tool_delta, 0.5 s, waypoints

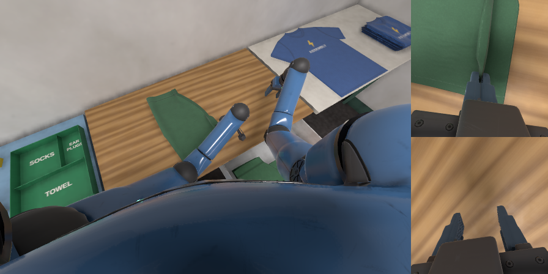R 382 647 581, -7 97 22, 99 10 -14, 55. L 77 690 358, -26 96 11, 85 17 49, 4. Base. Camera 894, 0 90 43, 100 0 0

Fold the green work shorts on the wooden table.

R500500500 L499502502503500501496 B500500500
